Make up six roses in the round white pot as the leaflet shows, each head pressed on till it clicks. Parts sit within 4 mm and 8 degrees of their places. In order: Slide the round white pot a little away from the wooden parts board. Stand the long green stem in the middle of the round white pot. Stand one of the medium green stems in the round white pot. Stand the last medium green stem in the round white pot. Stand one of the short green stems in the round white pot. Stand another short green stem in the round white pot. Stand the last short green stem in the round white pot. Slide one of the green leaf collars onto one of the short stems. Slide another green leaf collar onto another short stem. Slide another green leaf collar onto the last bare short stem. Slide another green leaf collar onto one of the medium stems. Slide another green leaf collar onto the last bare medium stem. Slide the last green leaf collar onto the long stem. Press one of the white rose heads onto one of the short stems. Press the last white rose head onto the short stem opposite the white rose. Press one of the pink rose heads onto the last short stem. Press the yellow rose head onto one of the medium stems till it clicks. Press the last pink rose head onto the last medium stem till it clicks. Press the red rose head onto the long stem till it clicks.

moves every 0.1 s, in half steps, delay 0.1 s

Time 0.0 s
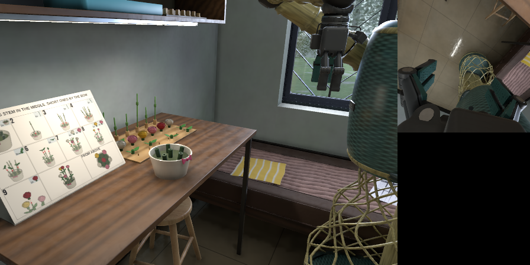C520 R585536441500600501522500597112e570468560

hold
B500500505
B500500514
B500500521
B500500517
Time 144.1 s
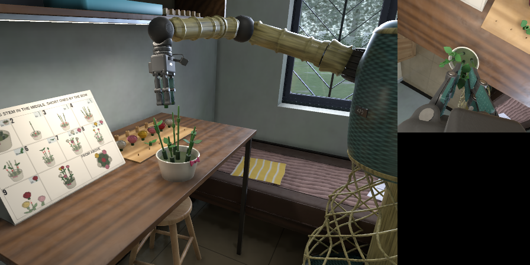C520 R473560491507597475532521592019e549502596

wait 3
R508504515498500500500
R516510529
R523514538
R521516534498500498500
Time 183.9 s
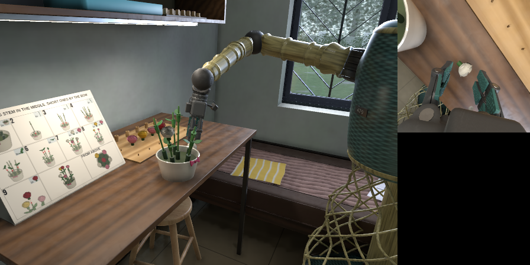C520 R496605528484598489482508598058e570518631

R501500504495466509500
R499498504494466511500
R499498504496464512500
R499498504497464510500
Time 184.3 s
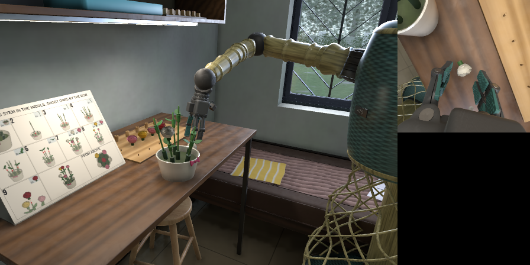C520 R496605529481597482460509591058e574520635

R499498504497466510500e519512519
R501500506497466510500
R501500506497466510500
R501500506497466510500
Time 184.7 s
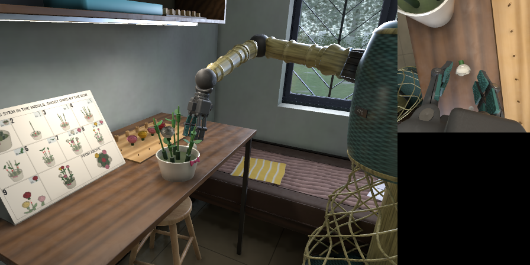C520 R496605530480595475437507577058e577522638

R501500504497466510500
R503500505496464512500e521516519
R505500507497466510500
R505500509497470508500
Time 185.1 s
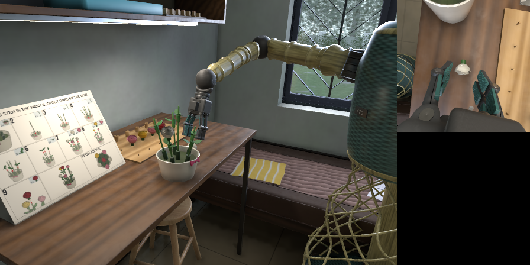C520 R497605532480592466417502556058e582525643

R503498505497476508500
R504500501497484506500
R504500501498490502500
hold
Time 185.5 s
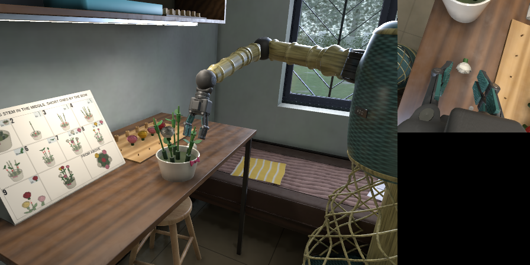C520 R498605533481591462410500544058e584525644

R500500500500500500500
hold
R502498498
R499508494
R494526489500502500500
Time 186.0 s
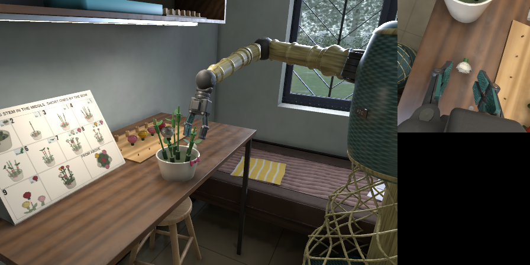C520 R498605533481591462410500544058e584526644

R492538485
R492538485e483516489
R494532485
R494530487
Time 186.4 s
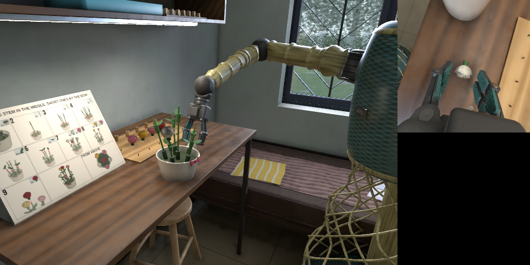C520 R496612531481591462410500544058e581528642

R495520491
R499508496
hold
hold
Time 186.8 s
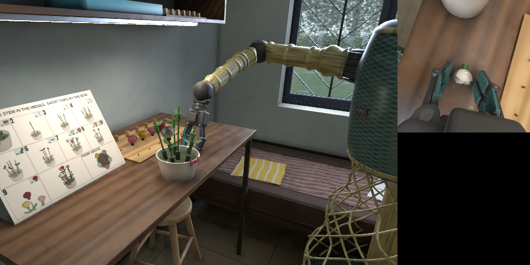C520 R495617529481591462410500544058e579529640

R500498498500502500460
R500498498500502500460
R502498498500500500460
R502500498500500500460
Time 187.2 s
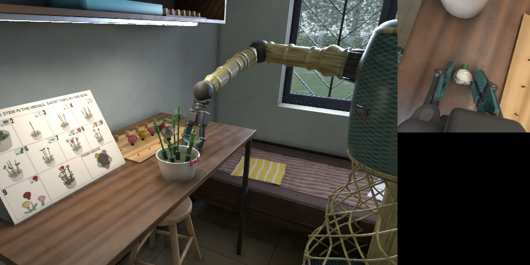C520 R495616529481591462411500545041e579529640

R500500500500500500490
R500492500500500498490
R500480500503502496490
R500478498505508491500
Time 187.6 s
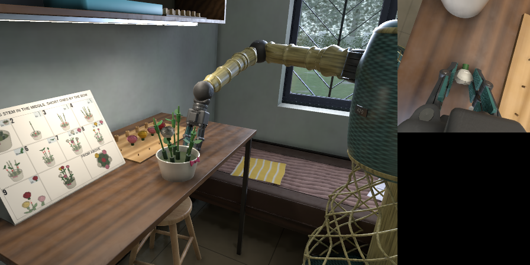C520 R495616529481591462411500545037e579529640

R502486498507516481500
R500494500508520475500
R498498502510520473500e472490473
R500496500510522471500
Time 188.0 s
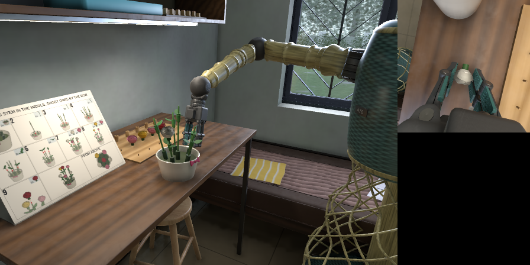C520 R495613529491594468418511556037e574525636

R500496500513522470500
R500496498510522471500
R500498498510522471500e470496469
R500496500510522471500
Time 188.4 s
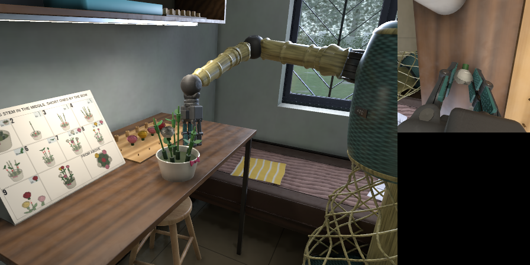C520 R495612529505597475430521568037e569523630

R498498500510522471500
R498498500510522471500
R498496498510522471500
R500496500510522471500e473506467
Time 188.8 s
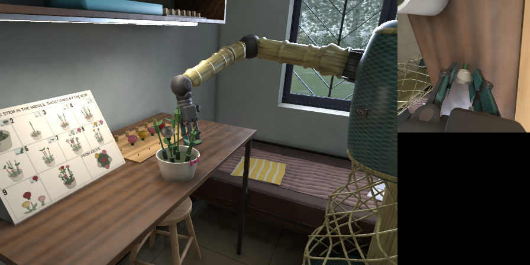C520 R495612529522595480448529580037e563522624

R500498500510522471500
R500500500510522471500
R500498498510520471500
R500500500510520471500
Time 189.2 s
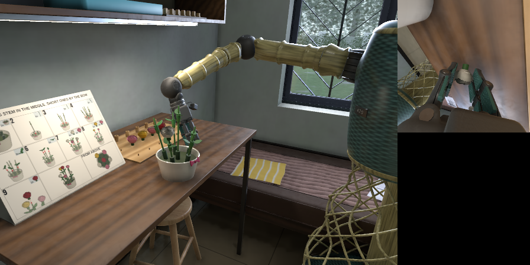C520 R495612529541589481472532590037e556523615

R498500500510522473500
R498498500510522471500e480516473
R500498498510522471500
R500500498510522471500
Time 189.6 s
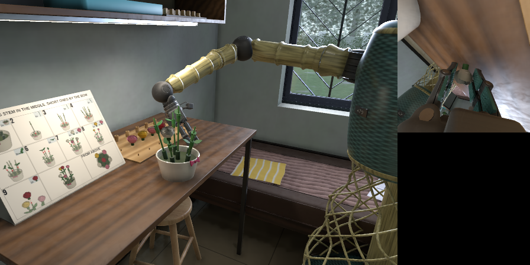C520 R494611529556580480494529595037e552526610

R500500498510522471500
R498498498510522471500
R498498498510522473500e485524479
R498500498510522471500
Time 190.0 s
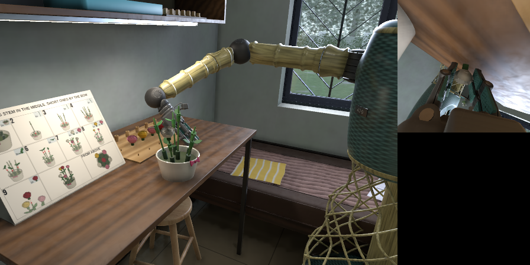C520 R494611529567570475513522597037e549528606

R498500500510522471500
R498500500510522473500
R498500498510520473500
R498502498508518475500
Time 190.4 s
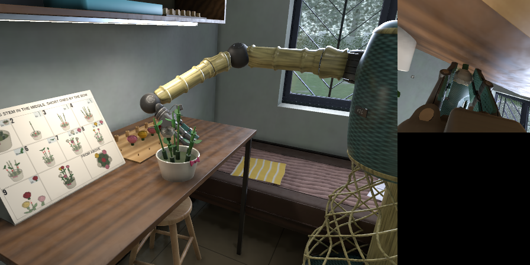C520 R494612529576556467534508594037e547533601

R498500498505514481500
R500504498504510488500
R502510498
R502514498
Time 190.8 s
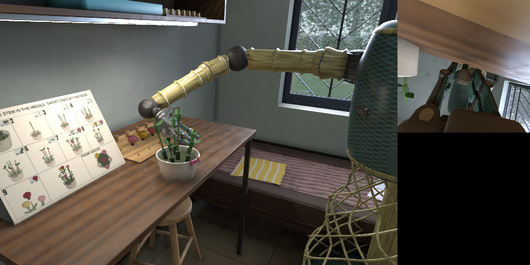C520 R493612529580547462543500590037e546536599

R500516498
R500512500e500514500
hold
hold
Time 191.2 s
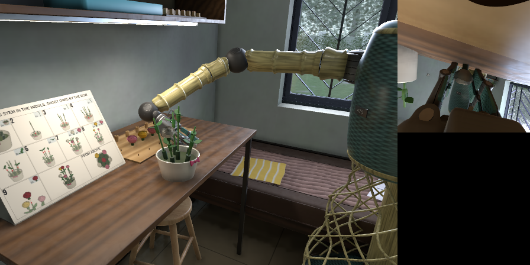C520 R493615529580547462543500590037e546537599

hold
R500500498500500500518
R500500498
hold
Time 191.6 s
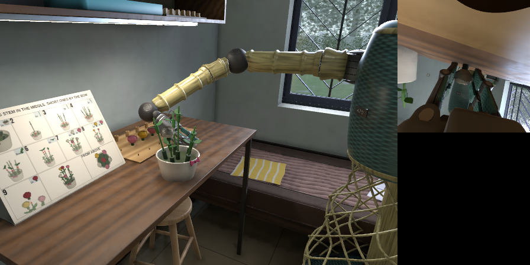C520 R493615529579547462543500590048e546538599

hold
hold
R491494503
R478486511
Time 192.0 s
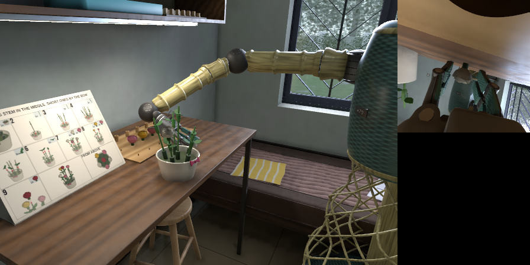C520 R493615529579547462543500590056e546538599

R465478515
R459474518
R465474517505500507500
R478476511509500518500
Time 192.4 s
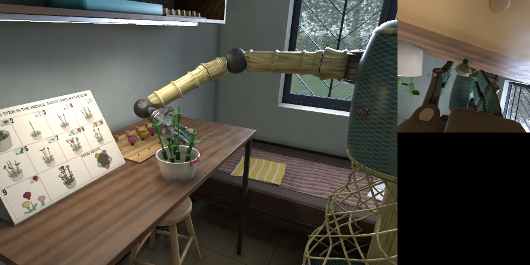C520 R486611532579548462543500590056e544536595

R489472506512500526500
R497472504516500531500
R502474500517502533500e528442545
R507478497517502535500
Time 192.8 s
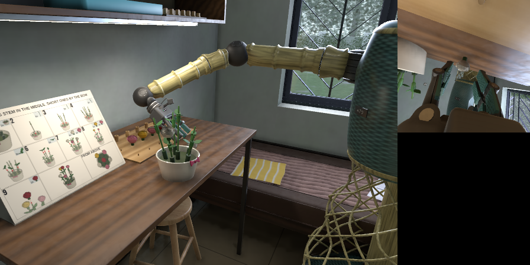C520 R483606534570563466544500590056e546527599

R509482495515500533500
R511484492515500533500
R514490490515502533500
R516496490517502533500
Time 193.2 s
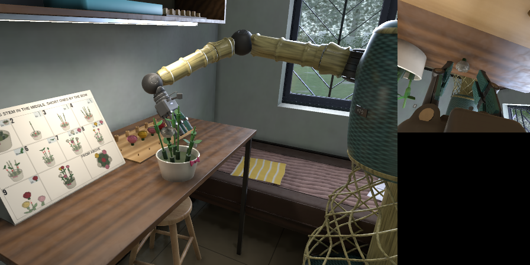C520 R485602533552581475544500590056e552516607

R516500490517500533500e525462524
R516504488517500533500
R518506489515502533500
R520508489515502533500
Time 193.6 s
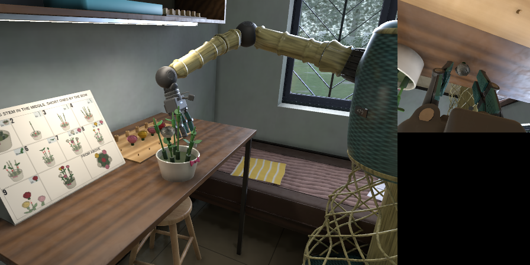C520 R488602531530594486545499589056e557507612

R522508487515500533500
R524508488514500528500
R522506491511500522500e512474504
R517504495508500515500e508486503
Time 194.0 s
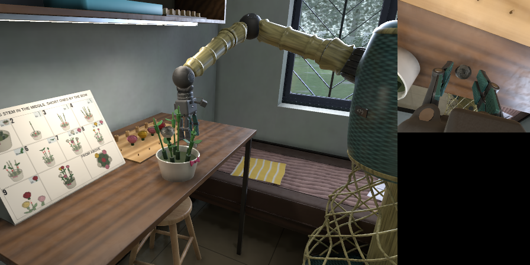C520 R493604528506600497546500589056e561497614

R510504498505500509500
hold
hold
R502502498
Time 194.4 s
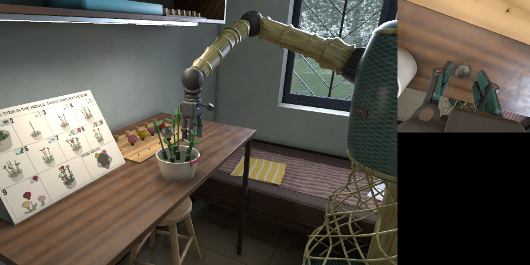C520 R495605528500600500546500589056e562496614

R502514498
R501528496
R501536496
R500538498e489518494
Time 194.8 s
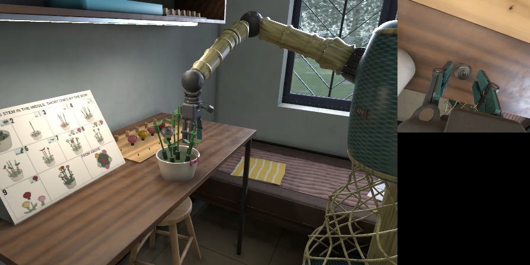C520 R495609527500600500546500589056e560498613

R502534500e490518497
R502526500e494516499
R500514498
R500504498
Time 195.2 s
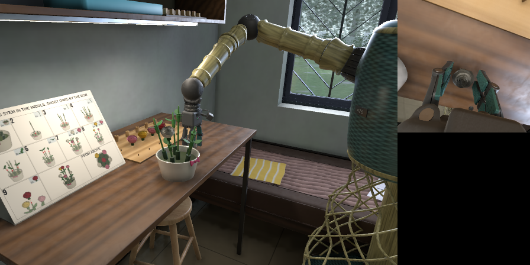C520 R495615527500600500546500589056e559501612

hold
hold
R500500500502500502460
R500500500502500502460
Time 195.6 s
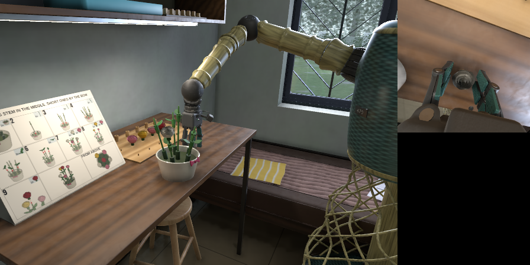C520 R495616527500600500546500589056e558501612

R502498498500500500460
R502498498500500500460
R500500500500500500490
R500500500500500500490
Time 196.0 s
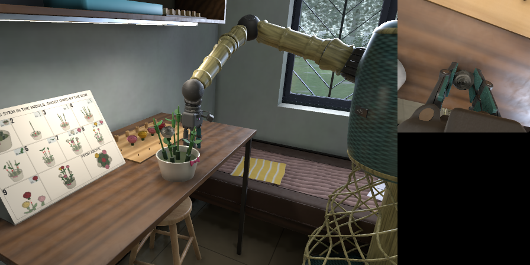C520 R495616527499600500546500589037e559501612

R500496498500500500490
R500480498
R500462498
R503444494498500502500e516478513
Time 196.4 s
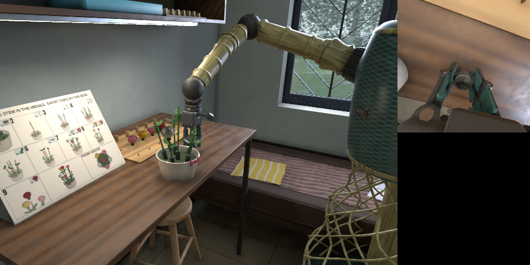C520 R495612527499600500546500589037e560498612

R506430487495500505500e522472515
R512420474493502509500e526468518
R517414456490500513500e526466514
R523414443489500517500e525462510
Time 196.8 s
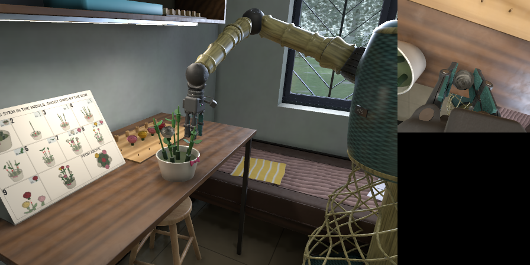C520 R497598523494600496546507588037e563494615

R526418437489500517500e520464503
R522420433490500513500e511464494
R517426430490500511500e505464483
R505436426493500509500e493466467
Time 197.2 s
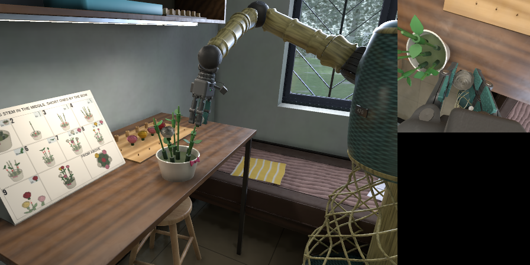C520 R502580509483598488545518588037e567486616

R497450429495500505500e484472459
R488472444497500504500
R487492464
R495500483498500502500
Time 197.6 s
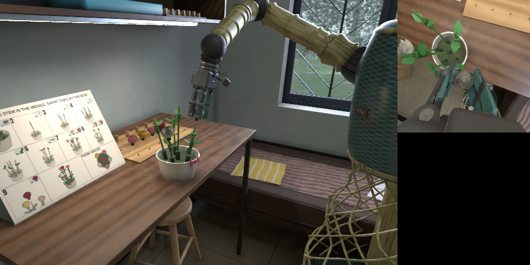C520 R501571496479597486544522587037e565479608

R499500496
hold
hold
R503502482
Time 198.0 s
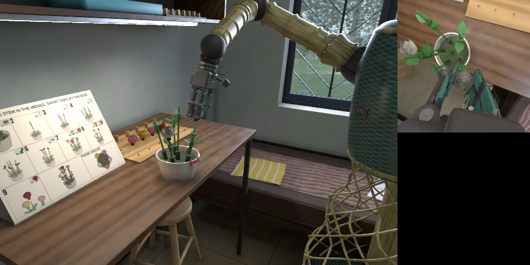C520 R501572495478596485544523587037e564479606

R505504466500502500500
R503508468500502502500e485500478
R499512482
R499516494
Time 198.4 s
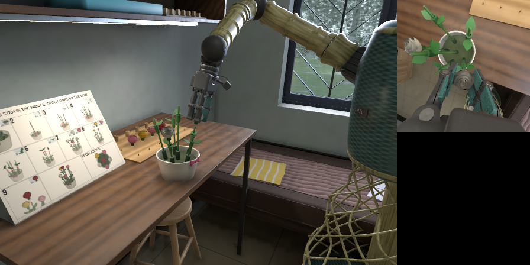C520 R501573489478596485545524586037e561479601

R496514497
R499508496
hold
hold
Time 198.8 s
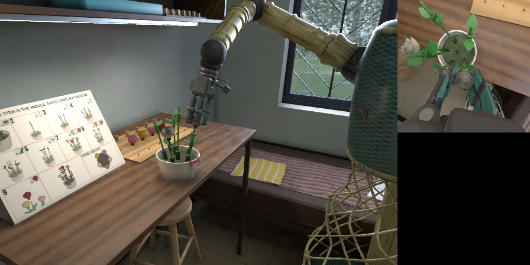C520 R501575488478596485544524586037e560479600

hold
hold
hold
R498506498
R496512497
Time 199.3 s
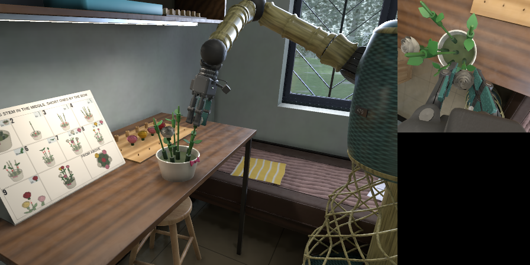C520 R501575489478596485544524586037e560479601

R496516497
R498514498
R498516498
R496520497
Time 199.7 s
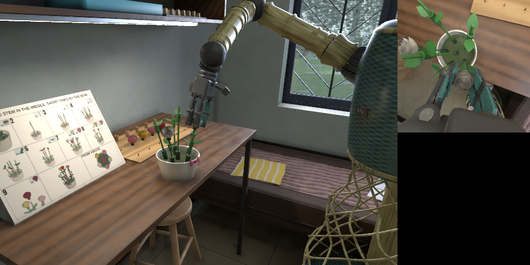C520 R500577488477596485544524586037e559479599

R496520497
hold
R498510500
R502502502e501506506
